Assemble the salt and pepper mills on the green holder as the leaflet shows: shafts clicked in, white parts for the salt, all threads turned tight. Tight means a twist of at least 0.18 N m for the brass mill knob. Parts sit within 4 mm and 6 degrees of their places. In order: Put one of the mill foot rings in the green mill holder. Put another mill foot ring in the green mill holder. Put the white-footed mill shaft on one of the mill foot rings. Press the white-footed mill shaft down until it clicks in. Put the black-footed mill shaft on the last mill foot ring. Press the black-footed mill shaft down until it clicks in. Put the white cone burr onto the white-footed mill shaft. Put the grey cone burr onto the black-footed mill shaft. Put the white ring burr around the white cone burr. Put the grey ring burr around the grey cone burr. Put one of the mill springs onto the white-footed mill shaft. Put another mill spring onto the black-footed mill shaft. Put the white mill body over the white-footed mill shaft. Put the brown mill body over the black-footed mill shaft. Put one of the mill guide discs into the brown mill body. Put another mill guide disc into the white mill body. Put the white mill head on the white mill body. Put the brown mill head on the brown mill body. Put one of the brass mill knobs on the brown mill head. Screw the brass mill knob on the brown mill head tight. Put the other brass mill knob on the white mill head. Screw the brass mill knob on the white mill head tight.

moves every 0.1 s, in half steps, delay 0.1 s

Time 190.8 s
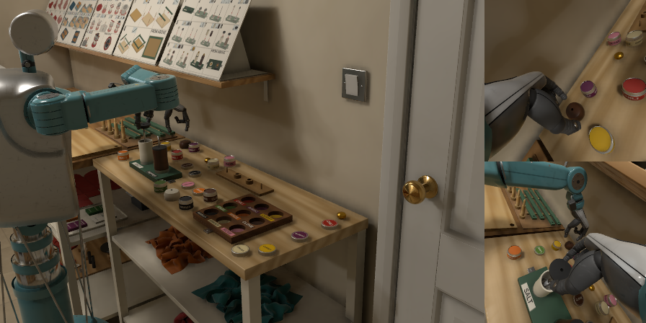C520 R403623697482598507538500593030t515515624i515577625m506544564e438577606 L427646752502599485401500486035t514487624i515419626m506456574e337613732

R499506498
R499514498498500501500
R500520500
R500522500
R500534500
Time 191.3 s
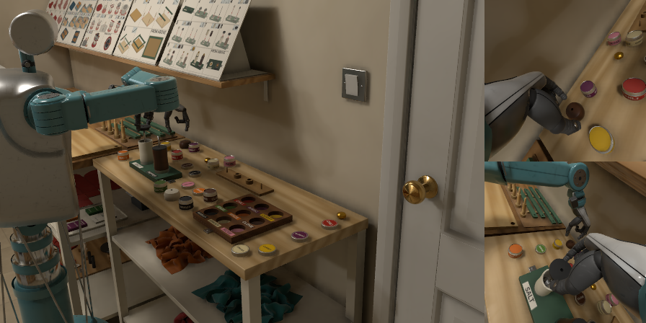C520 R403626697481598506538501593030t515515624i515577625m506544564e438578606 L427646752502599485401500486035t514487624i515419626m506456574e337613732

R500544500
R502544499
R500536500
R500526500
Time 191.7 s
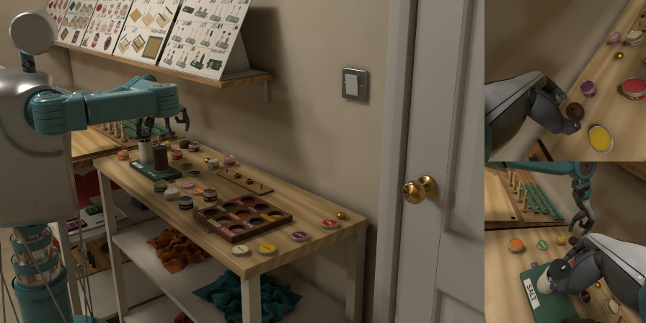C520 R403634697481598506537501593030t515515624i515577625m506544564e438583606 L427646752502599485401500486035t514487624i515419626m506456574e337613732

R500518500
R500510500
hold
Rt501506500
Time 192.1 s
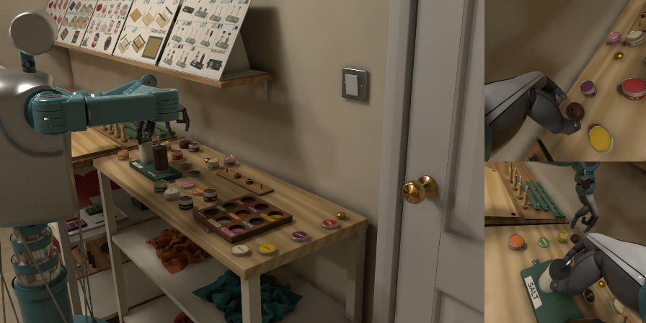C520 R403638697481598507537501593030t515515624i515577625m506544564e438586606 L427646752502599485401500486035t514487624i515419626m506456574e337613732

hold
hold
Rt500503500i500497500
R500500500t499500500i500501500
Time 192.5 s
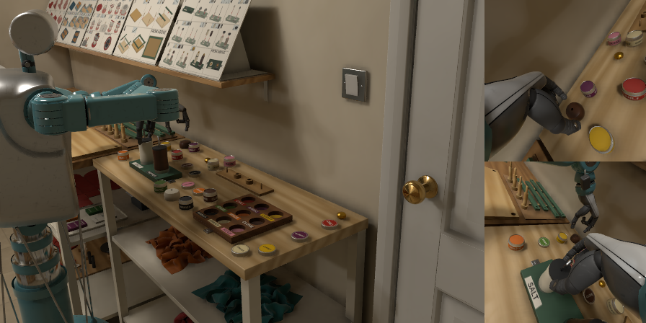C520 R403638697481598507537501593030t516515625i515577625m506544564e438586606 L427646752502599485401500486035t514487624i515419626m506456574e337613732

Rt500499500
R502498499t500498500i500502500
R505482494t500498500i500502500
R512466489t500497500i500503500
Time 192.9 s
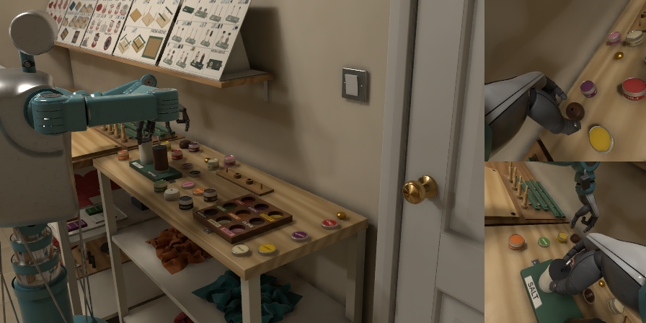C520 R403638697481598506537501593033t515513625i515579625m506544564e438586606 L427646752502599485401500486035t514487624i515419626m506456574e337613732

R521462472t500492500i500508500m500499504e516470468
R531466451500498500500t500491500i500510500m500500506
R544470432499496498500m500499507
R554476419499496498500m500500506
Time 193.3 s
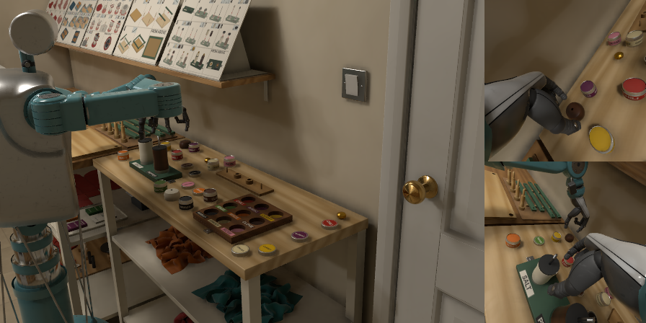C520 R409630689482598507537501593045t515506625i515588625m506544569e441581599 L427646752502599485401500486035t514487624i515419626m506456574e337613732

R560484414499496498500
R560494414499494498500e515494401
R560508414499494498500m500500501e508498398
R558518414499494498500
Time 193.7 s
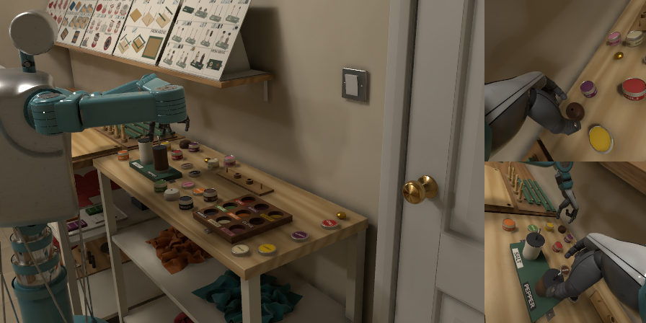C520 R421628671483598506533500594048t515503625i515590625m506544573e446579579 L427646752502599485401500486035t514487624i515419626m506456574e337613732

R551530411497494500500
R544538409497494500500
R534544409499494498500
R527548409499494498500
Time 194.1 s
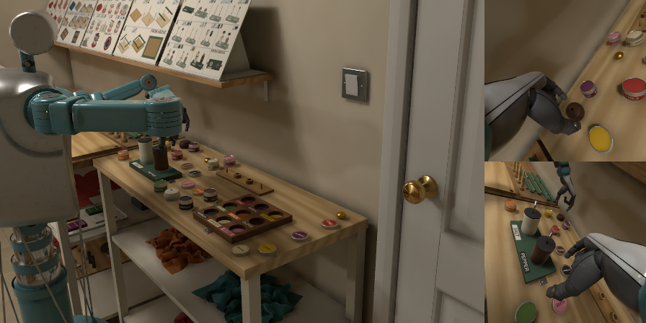C520 R432634652484599504529501596048t515503625i515590625m506544574e445582557 L427646752502599485401500486035t514487624i515419626m506456574e337613732

R521548409499494498500
R516548408499494498500
R512550413499494498500e462504423
R509548423499496498500
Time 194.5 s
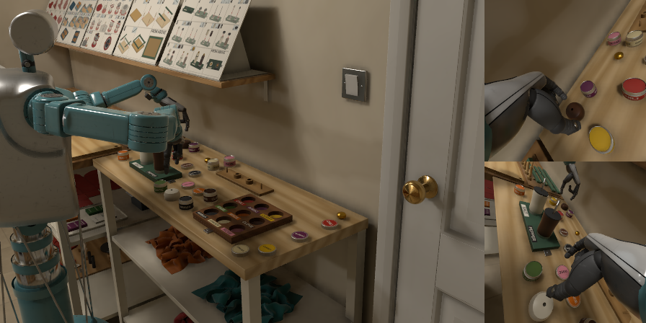C520 R436644633485599503525500597048t515503625i515590625m506544574e439586538 L427646752502599485401500486035t514487624i515419626m506456574e337613732

R505542444
R501536464500498500500
R500524483
hold
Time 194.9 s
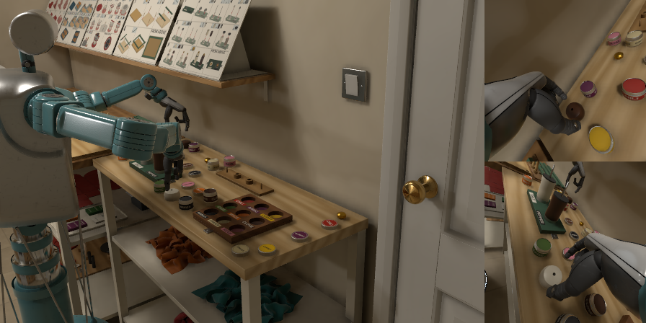C520 R437653622486599503523500597048t515503625i515590625m506544574e433587528 L427646752502599485401500486035t514487624i515419626m506456574e337613732

hold
hold
hold
R497518502t500502500i500497500
R492538503t500504500i500495500
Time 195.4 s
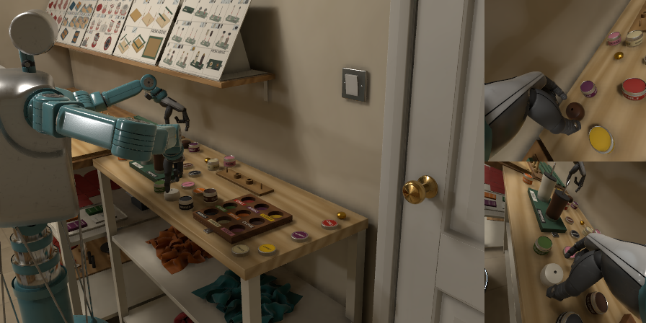C520 R437654622486599503523500597048t515503625i515590625m506544574e433587527 L427646752502599485401500486035t514487624i515419626m506456574e337613732

R492542503
R496532501t500504500
R497518500t500503500i500496500
Rt500501500i500499500
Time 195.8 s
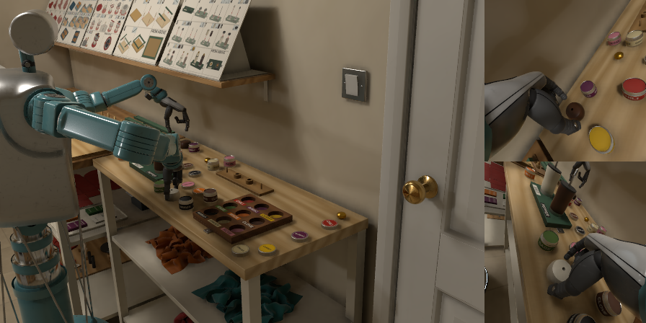C520 R436661622486599503523500597042t515508625i515585625m506544574e433590529 L427646752502599485401500486035t514487624i515419626m506456574e337613732

Rt500501500i500497500
Ri500501500
hold
Rt500504500i500495500
R500502500i500495500
Rt500504500i500495500
Rt500504500i500495500
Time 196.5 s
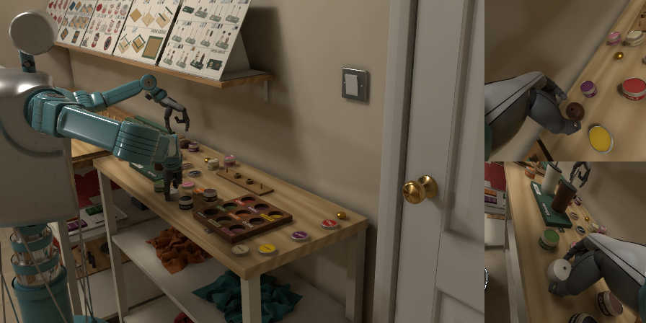C520 R436662622486599503523500597035t515511625i515580625m506544574e433590529 L427646752502599485401500486035t514487624i515419626m506456574e337613732

Ri500495500
Rt500504500i500495500
Rt500502500i500498500
Rt500506499i500495499m500500497
R500490500
R500472503t501508499i501493499m500500497
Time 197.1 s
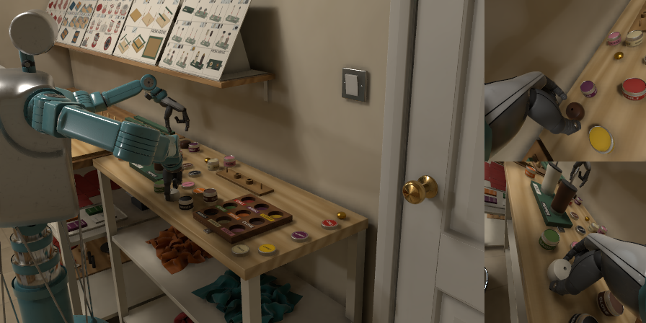C520 R436662622486599503523500597030t515514624i515576625m506544572e433590529 L427646752502599485401500486035t514487624i515419626m506456574e337613732

R496448511m500500497
R491428524m500500497
R480418543t500507499m500500497e520474530
R466418561
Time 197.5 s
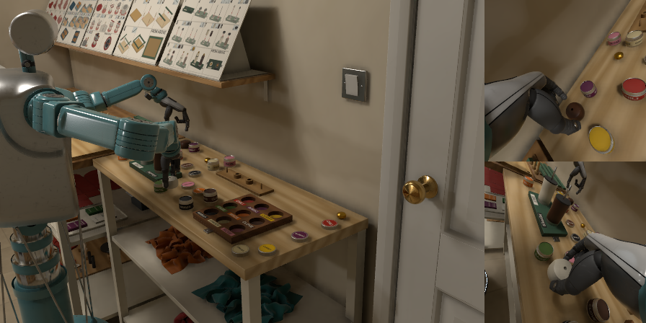C520 R434650626486599503523500597030t515515624i515576625m506544569e434588529 L427646752502599485401500486035t514487624i515419626m506456574e337613732

R453426571m500500497
R444436575
R439444579
R437448583500500500500
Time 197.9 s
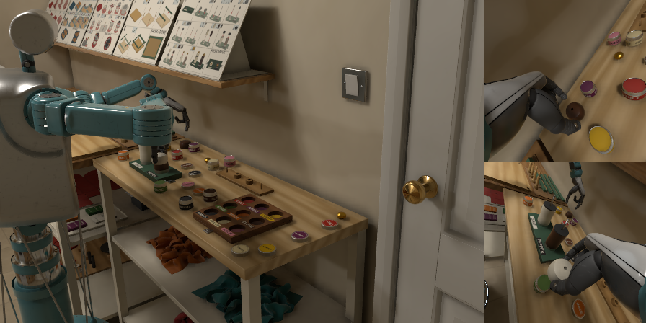C520 R424635641486599503523500597030t515515624i515576625m506544565e441583542 L427646752502599485401500486035t514487624i515419626m506456574e337613732

R438454587e527474612
R442460592e516470621
R448464597
R456466601
